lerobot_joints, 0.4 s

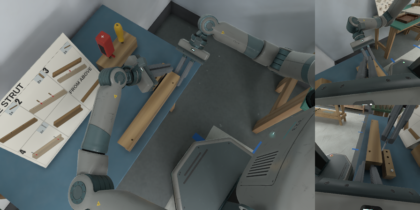R joints 11 30 -12 103 -97 89 -68, 488 -162 20, -4 79 -61, 100 5 0, 18. L joints 58 19 -72 91 -78 60 -55, 522 -143 134, -30 -76 -58, -93 36 1, 6. Torso joints 735. Base. Camera 295 220 1002, 19 -24 -95, -80 -60 0
{"right_j1.pos": 11.3, "right_j2.pos": 30.1, "right_j3.pos": -12.1, "right_j4.pos": 103.1, "right_j5.pos": -97.2, "right_j6.pos": 88.6, "right_j7.pos": -68.4, "right_grip.pos": 14, "left_j1.pos": 58.4, "left_j2.pos": 18.6, "left_j3.pos": -71.7, "left_j4.pos": 90.7, "left_j5.pos": -77.7, "left_j6.pos": 60.3, "left_j7.pos": -54.9, "left_grip.pos": 5, "t1.pos": 734.5, "forward.pos": 0.0, "left.pos": 0.0, "turn_left.pos": 0.0}

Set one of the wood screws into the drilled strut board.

{"right_j1.pos": 11.1, "right_j2.pos": 29.9, "right_j3.pos": -11.8, "right_j4.pos": 102.4, "right_j5.pos": -96.6, "right_j6.pos": 88.4, "right_j7.pos": -69.3, "right_grip.pos": 0, "left_j1.pos": 56.6, "left_j2.pos": 21.8, "left_j3.pos": -73.8, "left_j4.pos": 97.0, "left_j5.pos": -80.4, "left_j6.pos": 56.9, "left_j7.pos": -52.7, "left_grip.pos": 0, "t1.pos": 735.9, "forward.pos": 0.0, "left.pos": 0.0, "turn_left.pos": 0.0}
